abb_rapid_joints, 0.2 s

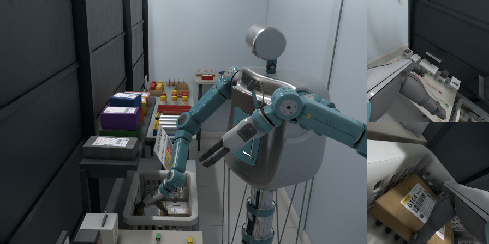R joints 42 23 -93 67 6 -61 105, 446 -197 794, -1 -7 -100, 93 -38 1, 96, tips 14 -21 118, 22 114 118, 4 114 120. L joints 61 88 -35 115 102 -67 79, 424 332 1358, 13 -77 -63, -84 -42 34, 96, tips 15 12 123, 21 -106 124, 4 -106 125. Torso joints 487. Base. Camera 852 1099 1751, -37 -86 -35, -92 38 2
T_ROB_R: MoveAbsJ [41.8,22.6,-93.2,66.7,5.6,-60.5,104.5], vmax, fine, tool0;
T_ROB_R: g_MoveTo 96.0;
T_ROB_R: Set_thumb [14.5,-20.6,118.2];
T_ROB_R: Set_index [21.6,114.4,118.3];
T_ROB_R: Set_middle [4.4,114.0,120.0];
T_ROB_L: MoveAbsJ [61.0,88.2,-35.0,115.0,101.9,-67.2,78.9], vmax, fine, tool0;
T_ROB_L: g_MoveTo 96.0;
T_ROB_L: Set_thumb [15.2,12.0,123.1];
T_ROB_L: Set_index [21.2,-105.6,124.3];
T_ROB_L: Set_middle [4.1,-106.2,125.3];
Set_torso [486.7];
Set_base [0.0,0.0,0.0];

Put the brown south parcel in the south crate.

T_ROB_R: MoveAbsJ [40.3,20.1,-93.0,60.8,4.1,-57.1,105.3], vmax, fine, tool0;
T_ROB_R: Set_thumb [15.5,-7.6,122.2];
T_ROB_R: Set_index [20.4,104.9,121.8];
T_ROB_R: Set_middle [4.3,109.5,120.9];
T_ROB_L: MoveAbsJ [61.0,88.3,-35.0,115.0,102.0,-67.1,78.9], vmax, fine, tool0;
